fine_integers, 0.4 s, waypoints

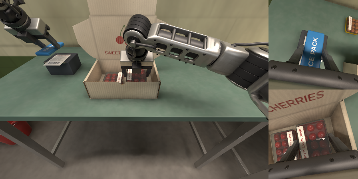R 521 -10 54, 46 -1 -89, -1 -100 0, 86. L 606 371 145, 59 0 -81, 0 -100 0, 55. Base. Head 0 41. Camera 124 0 310, 75 0 -66, 0 -100 0
52064,-960,5367,30518,-184,7353,8578,60645,37085,14475,-29841,57,-9752,5469,0,0,0,-15,7195

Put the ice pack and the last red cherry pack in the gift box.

52010,-959,2888,30521,-111,7341,9678,60623,37070,14532,-29838,56,-9763,5292,-12,-5,-2,-23,7195
